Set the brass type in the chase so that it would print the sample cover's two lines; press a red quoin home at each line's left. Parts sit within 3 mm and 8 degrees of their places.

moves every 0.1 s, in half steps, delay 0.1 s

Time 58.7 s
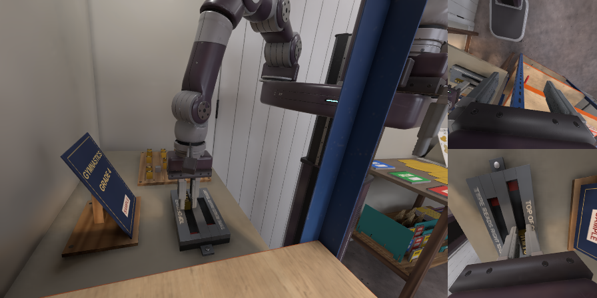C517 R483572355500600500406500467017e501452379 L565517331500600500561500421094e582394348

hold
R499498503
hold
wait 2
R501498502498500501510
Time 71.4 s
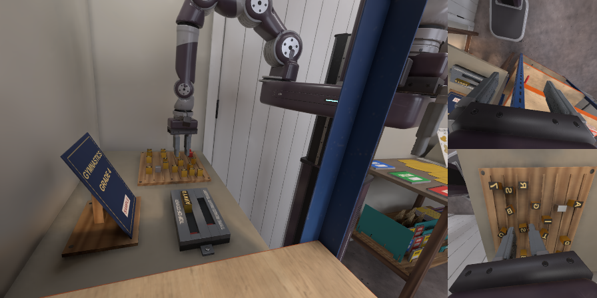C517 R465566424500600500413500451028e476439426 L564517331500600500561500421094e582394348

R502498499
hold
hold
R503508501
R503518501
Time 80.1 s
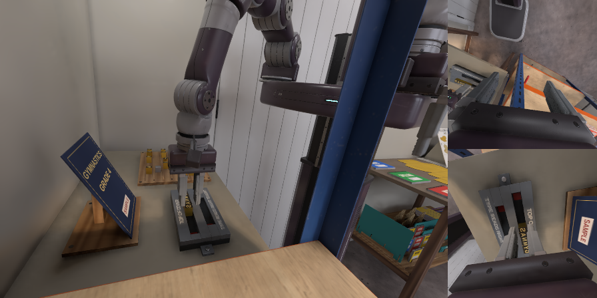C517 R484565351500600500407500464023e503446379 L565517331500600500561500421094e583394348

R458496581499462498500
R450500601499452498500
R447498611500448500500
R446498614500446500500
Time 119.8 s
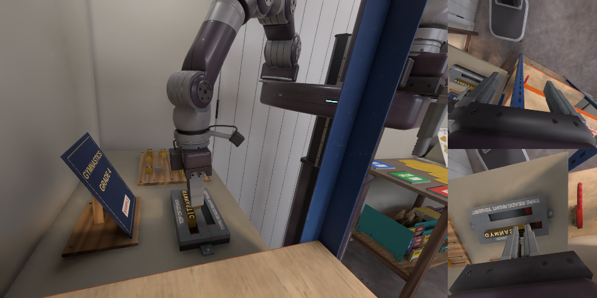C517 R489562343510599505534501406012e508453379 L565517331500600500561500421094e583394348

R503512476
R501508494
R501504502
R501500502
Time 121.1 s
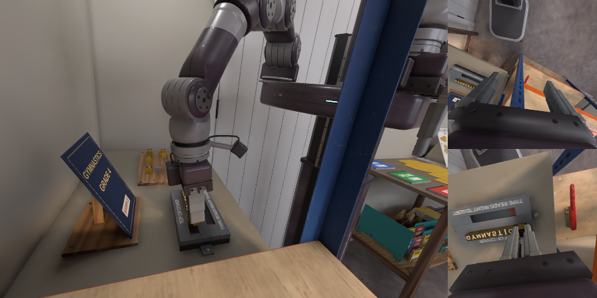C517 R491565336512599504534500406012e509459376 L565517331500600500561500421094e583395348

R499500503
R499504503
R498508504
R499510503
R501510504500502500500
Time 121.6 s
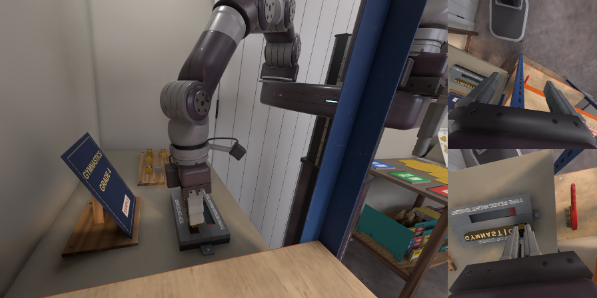C517 R490566336512599504534500406012e508460376 L565517331500600500561500421094e583395348

R501508502
R501506502
R501506502
R499506503
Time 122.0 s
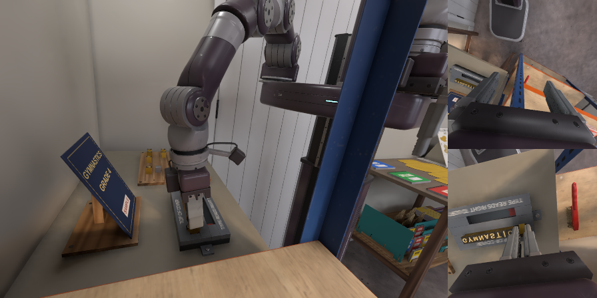C517 R490569336512599504533500406012e508463376 L565517331500600500561500421094e583394348

R498504501
R496502501
R496502501499500503500
R496502501499500506500
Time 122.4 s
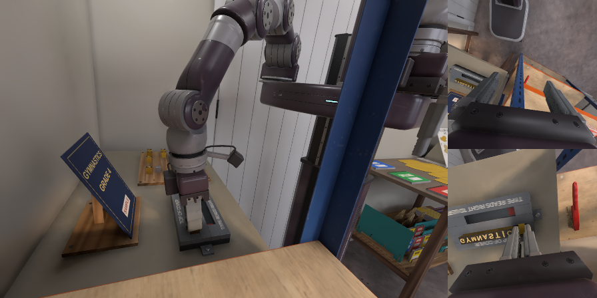C517 R489570336511599504533500406012e508464376 L565517331500600500561500421094e583395348

R499502503498500508500
R502504503496500512500
R505506504495498513500
R505506504495500511500
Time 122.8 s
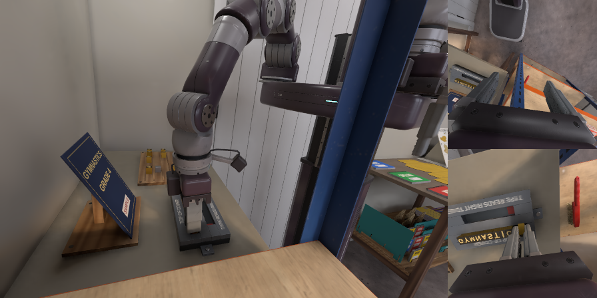C517 R489571336504600502533501406012e509463376 L565517331500600500561500421094e583395348

R504504502497500507500
hold
R502502503500500500500
hold
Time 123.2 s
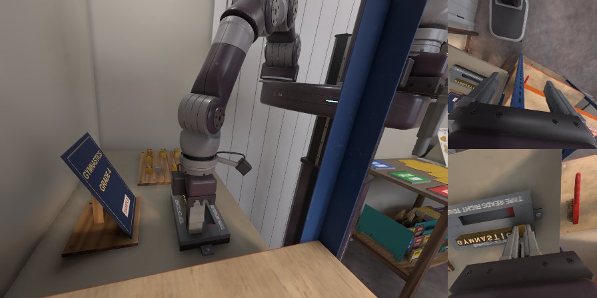C517 R490571336500600500534500406012e511462376 L565517331500600500561500421094e583395348

R501498502
hold
hold
hold
R501498502500500500510
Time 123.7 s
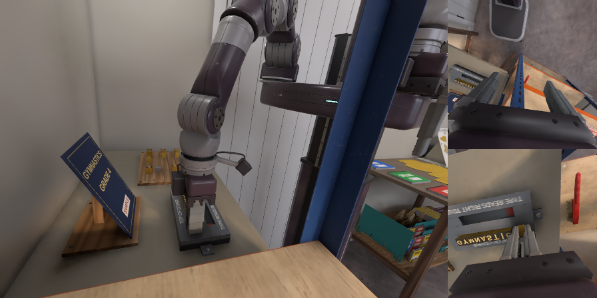C517 R490571336500600500534500406012e511461376 L565517331500600500561500421094e583395348

R501498502500500500505
hold
R501490504
R501478504
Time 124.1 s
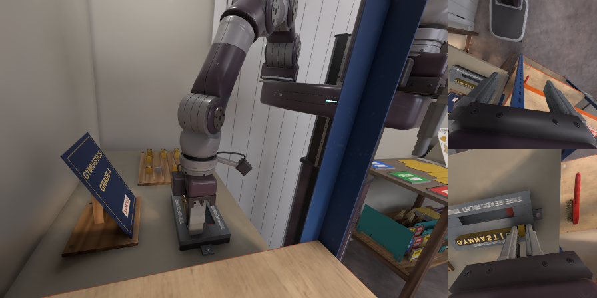C517 R490571336500600500534501406017e511462376 L565517331500600500561500421094e583395348

R500466507500502500500
R497460514500508500511
R489468534500520500500
R480482557500534500500
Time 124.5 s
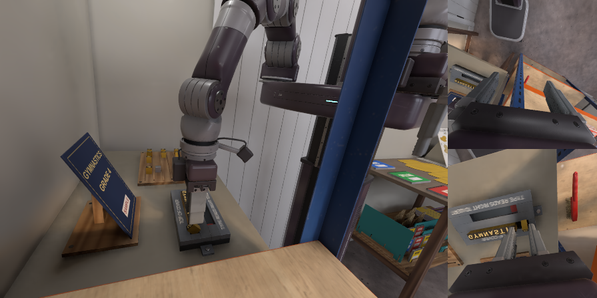C517 R489564338499600500529500404028e511455377 L565517331500600500561500421094e583395348

R471494578500548500500
R465498594500560500500
R462498605500566500500
R461498611502568499500
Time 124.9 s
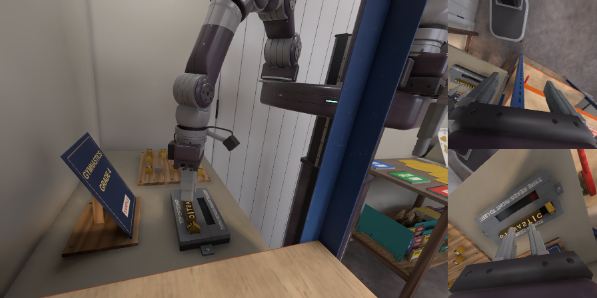C517 R482563356500600499491499400028e506448385 L565517331500600500561500421094e583395348

R461498611503570501500
R459498607501570502500
R459498607501568502500
R460500609503568501500
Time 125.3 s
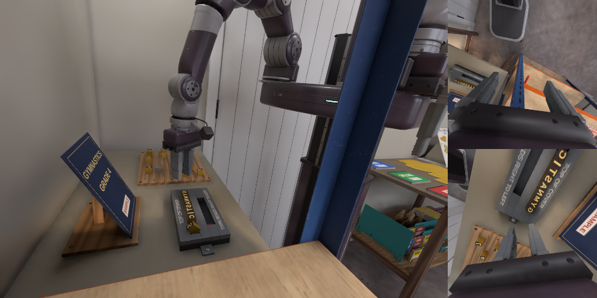C517 R473563379500600499442499419028e497443397 L565517331500600500561500421094e583395348

R462500605503568501500
R464500600501564502500
R470502583501552502500
R478506561503538501500
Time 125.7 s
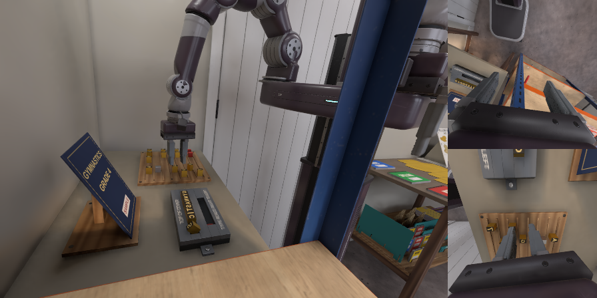C517 R465563402500600499410499456028e489441412 L564517331500600500561500421094e583395348

R489508537503524501500
R494508516
hold
R501500502500500500500
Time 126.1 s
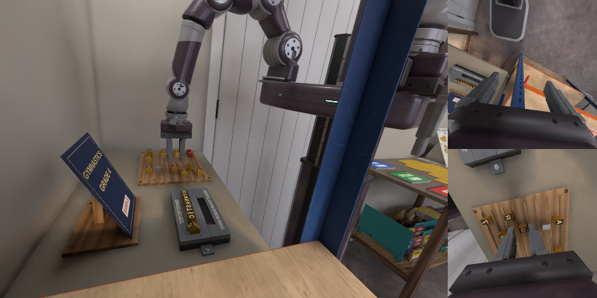C517 R463565408500600500405500469028e486443417 L564517331500600500561500421094e583395348

hold
hold
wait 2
R502500499
hold
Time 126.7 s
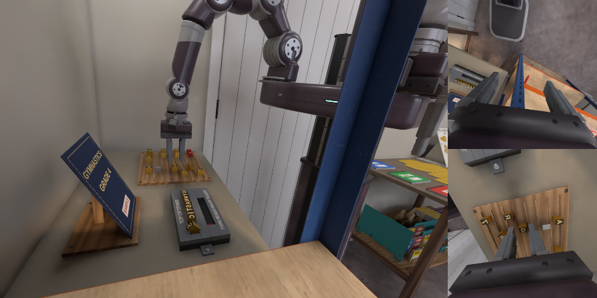C517 R463565408500600500405500469028e486443417 L564517331500600500561500421094e583395348

R502498499
hold
R503498501
hold
R503500501
R501510502
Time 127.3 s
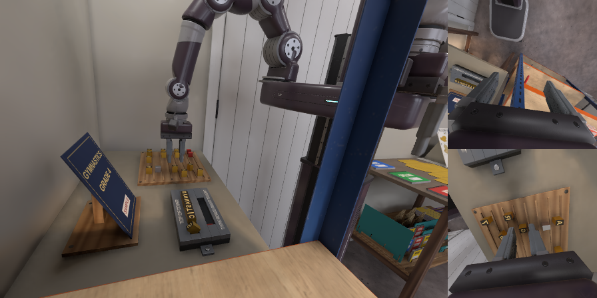C517 R463565408500600500405500469028e486443417 L565517331500600500561500421094e583395348

R501520502
R501522502
R501522502
R501518502
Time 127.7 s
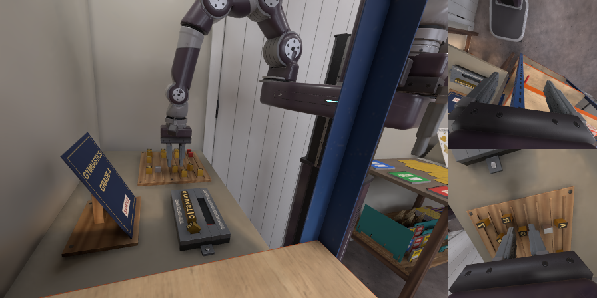C517 R463570408500600500405500469028e485446417 L564517331500600500561500421094e583395348

R503512501
R503506501
hold
hold
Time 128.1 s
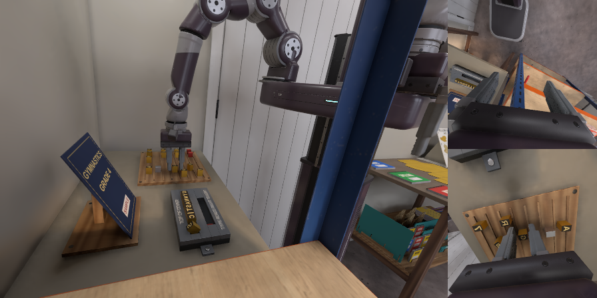C517 R463573408500600500405500469028e484449416 L564517331500600500561500421094e583395348

R501498502500500500482
hold
hold
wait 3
R503486501
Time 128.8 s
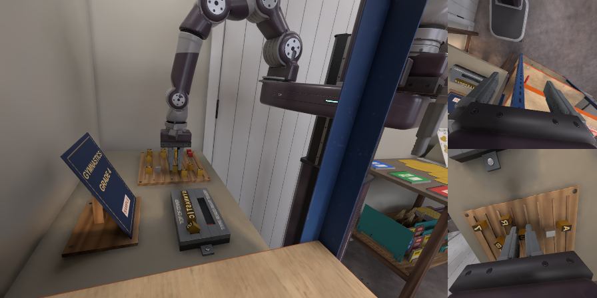C517 R463573408500600500405500469017e484449417 L565517331500600500561500421094e583395348

R503474501
R502462499
R505456497
R513464484
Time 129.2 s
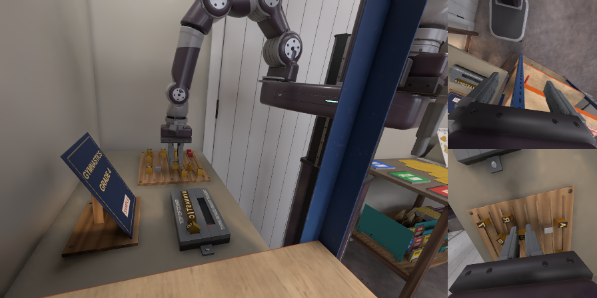C517 R463568408500600500405500469017e485445417 L564517331500600500561500421094e583395348

R522480468501498497500
R535490445502498496500
R547496427503498493500
R555498417503498493500
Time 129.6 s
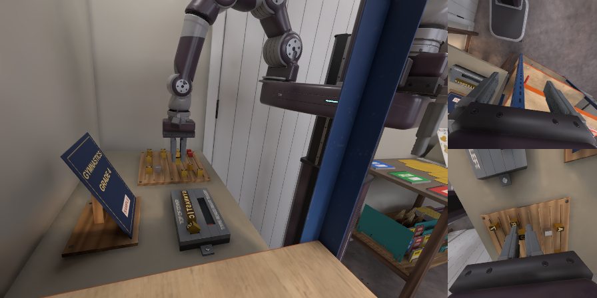C517 R467563401501600501405502469017e489440412 L564517331500600500561500421094e583395348

R559498412501498494500
R562498410500498493500
R560500411500498493500
R555500417500500493500
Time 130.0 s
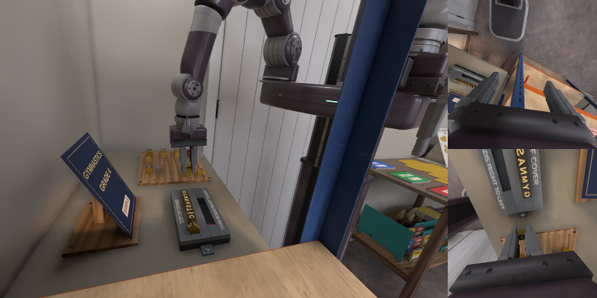C517 R480563382506600504406507467017e497442398 L565517331500600500561500421094e583395348

R551502425500500493500
R538506443
R525510462499498496500
R512510482
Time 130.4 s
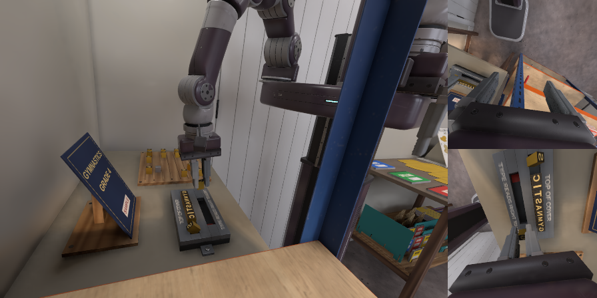C517 R490563365510599505406511467017e504445388 L565517331500600500561500421094e583395348

R504508495
hold
R501500502
hold
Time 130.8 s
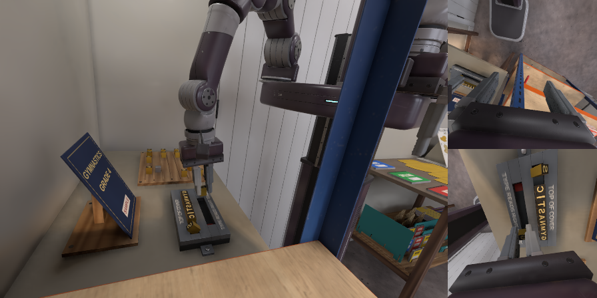C517 R491565363512599505407512466017e505447386 L565517331500600500561500421094e583395348

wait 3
R499498503
R501498504
hold
hold
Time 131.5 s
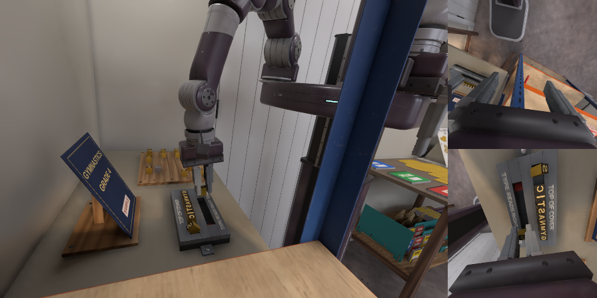C517 R491565363511599505407512466017e505447386 L565517331500600500561500421094e583395348

hold
R500500500
R498502501500502500500
R498506501
R498508501
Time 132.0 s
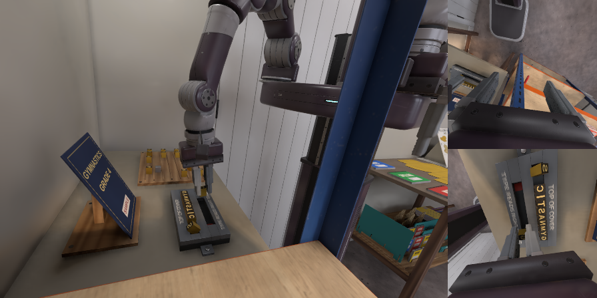C517 R491566363512599505407513467017e504448386 L565517331500600500561500421094e583395348

R501508502498500501500
R501508502
R502506503
R499506503
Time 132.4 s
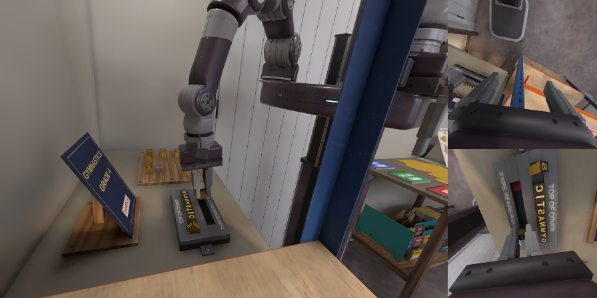C517 R491568363511599504406512467017e504449386 L565517331500600500561500421094e583395348

R498504501
R497502499
R497500499
R496502501499500503500
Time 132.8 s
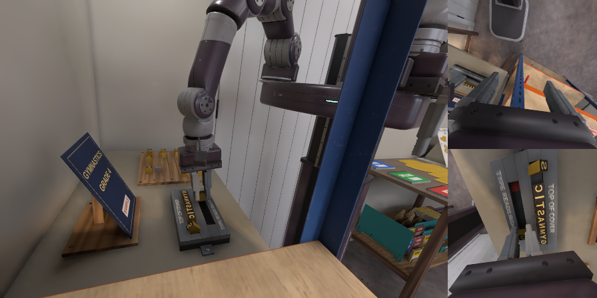C517 R491569363511599504406512467017e504451386 L565517331500600500561500421094e583395348

R497502502497500507500
R498504501495500513500
R499506503494500516500
R499506503495500513500
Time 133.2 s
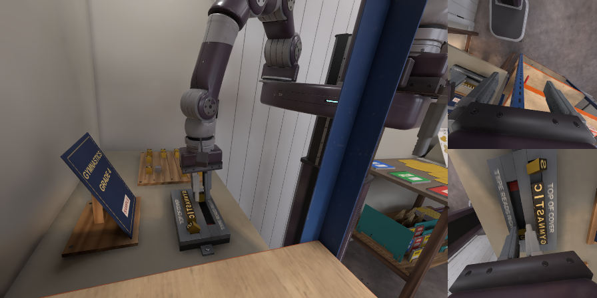C517 R490570363507600502406507467017e505451386 L565517331500600500561500421094e583395348

R499504503496500508500
hold
R499500503
hold
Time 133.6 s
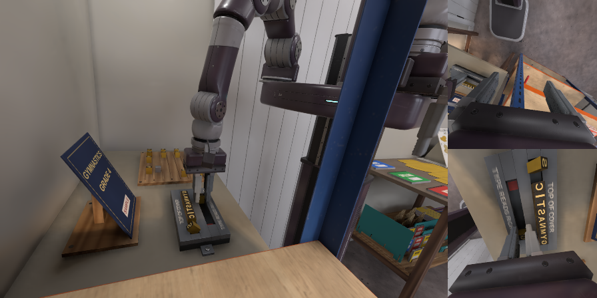C517 R491571363500600500406500467017e506450386 L565517331500600500561500421094e583395348

hold
R501498502
hold
hold
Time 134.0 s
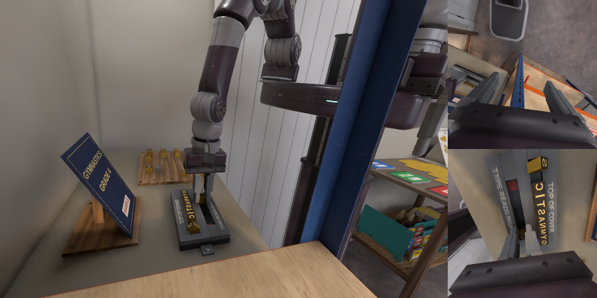C517 R491571363500600500406500467017e506450386 L565517331500600500561500421094e583395348

hold
R501498502500500500510
R501498502500500500506
hold
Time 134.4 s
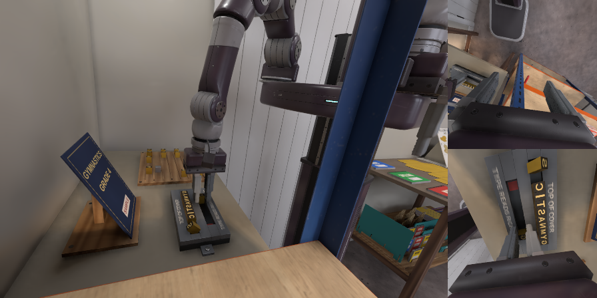C517 R491571363500600500406500467023e506450385 L565517331500600500561500421094e583395348

hold
R499494503
R499480503
R499468506
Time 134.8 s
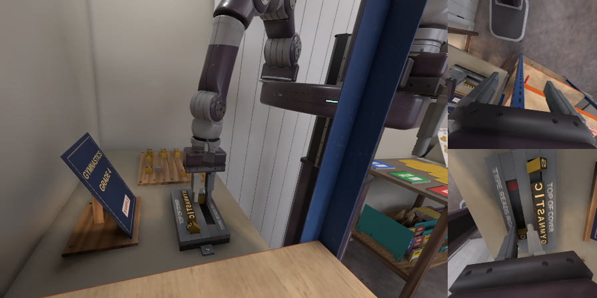C517 R490570363500600500406500467023e506450386 L565517331500600500561500421094e583395348

R496460512
R489464527500500500505
R478480549
R466494574
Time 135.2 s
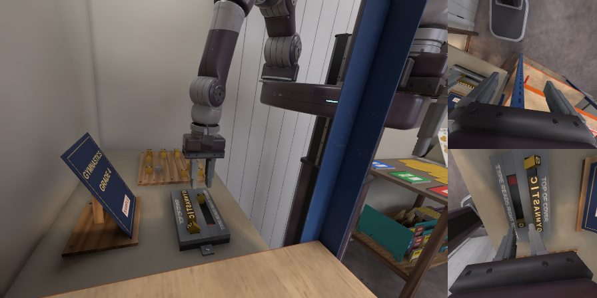C517 R488563369500600499406500467028e505442391 L565517331500600500561500421094e583395348

R456498595
R451498606
R451500606
R457502594
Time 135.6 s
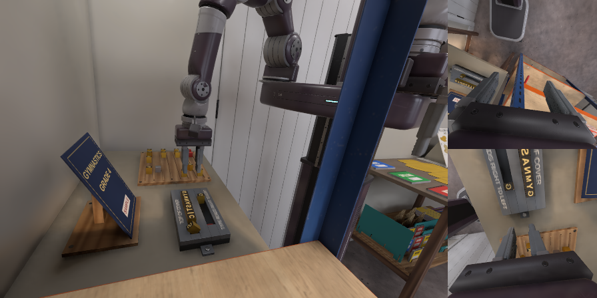C517 R478563388500600499406500467028e497440400 L564517331500600500561500421094e583395348

R468506570
R480508545
R491508523
R497506507
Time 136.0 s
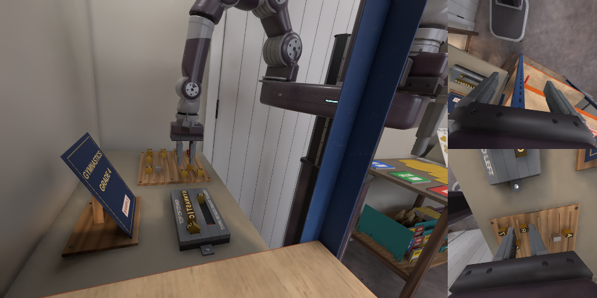C517 R472564401500600499406500467028e490440411 L564517331500600500561500421094e583395348

hold
hold
R501498502500502500500
hold
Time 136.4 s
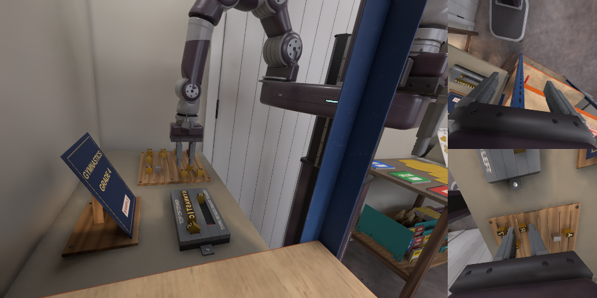C517 R472565402500600500406500467028e490441411 L565517331500600500561500421094e583395348

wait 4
R503498501
hold
hold
R502510499500498500500
R502522499
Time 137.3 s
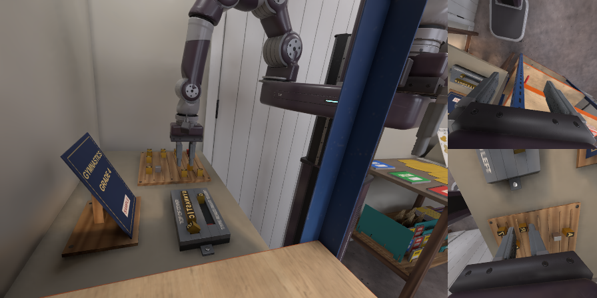C517 R472565402500600500405500468028e490441411 L565517331500600500561500421094e583395348

R502524499500498500500
R501522502
R501518502
R501512502
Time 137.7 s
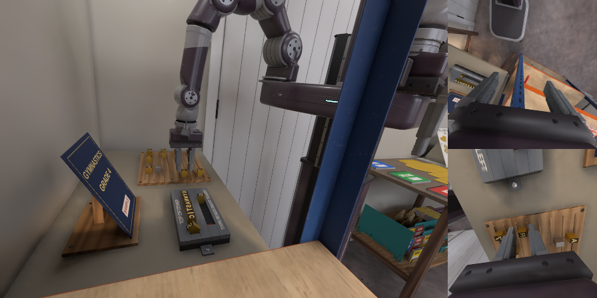C517 R472570401500600500406500466028e488446410 L564517331500600500561500421094e583395348

R503506501
R503502501
hold
R501500502
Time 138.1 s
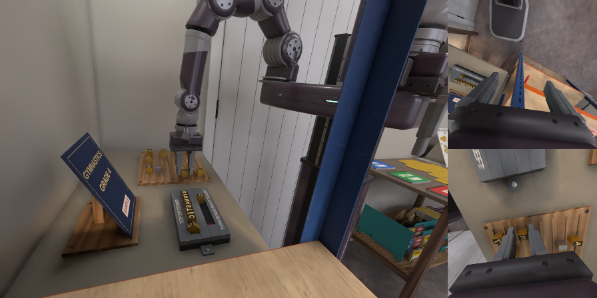C517 R472573401500600500406500466028e488448410 L565517331500600500561500421094e583395348

R501500502500500500482
R501498502
hold
hold
hold
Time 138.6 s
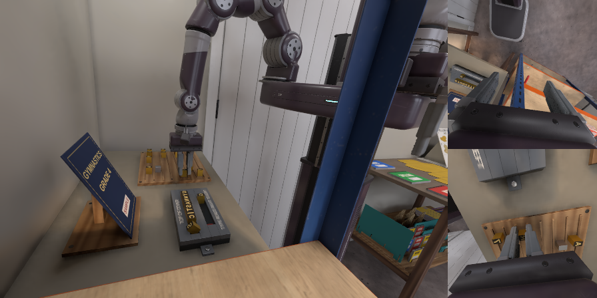C517 R472573401500600500406500466017e488448410 L565517331500600500561500421094e583395348

hold
R503486501
R503472501
R502462499
R502456496
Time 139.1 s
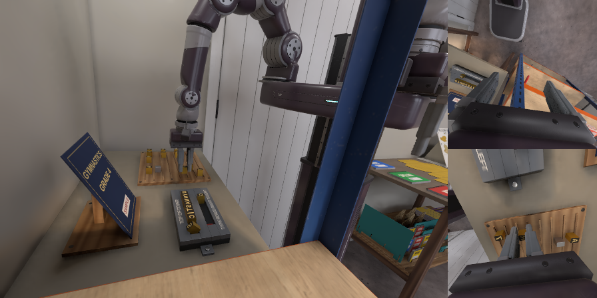C517 R472569401500600500406500466017e489445410 L564517331500600500561500421094e583395348

R511464481502500499500
R520480462502500496500
R534490436503500493500
R544496415503500493500
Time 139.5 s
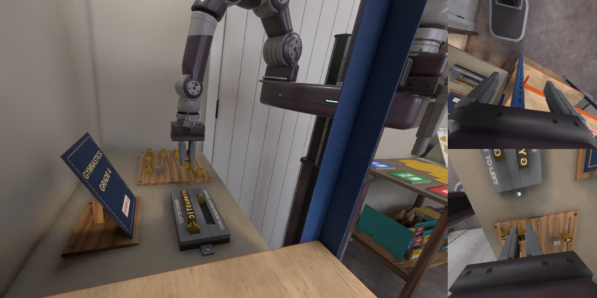C517 R476562393502600502406503466017e494439405 L564517331500600500561500421094e583395348

R551498400502500492500
R554500398502500492500
R552500402502500492500
R548500410500500493500
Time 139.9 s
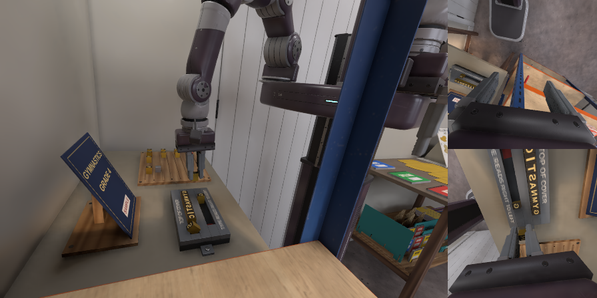C517 R486563373507600504406508466017e500442394 L565517331500600500561500421094e583395348

R536506432498500494500
R523510455498500494500
R511510478
R506508494
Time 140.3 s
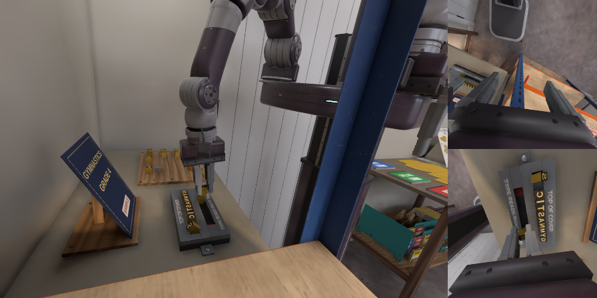C517 R492564360511599505407512466017e505446385 L565517331500600500561500421094e583395348

hold
hold
R499500503
hold
